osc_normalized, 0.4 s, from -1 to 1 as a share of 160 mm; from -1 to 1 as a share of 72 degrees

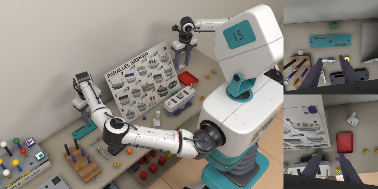R 499 -182 1022, 0 0 -100, -26 -97 0, 52. L 563 388 983, 0 -1 -100, 7 -100 1, 52. Base. Camera -221 772 2070, 50 -45 -74, -68 -74 0

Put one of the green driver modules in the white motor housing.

[0.003, 0.000, -0.001, -0.001, -0.001, -0.003, 0.19, 0.000, 0.000, 0.000, 0.000, 0.000, 0.000, 0.19, 0.172, -0.013, -0.079]
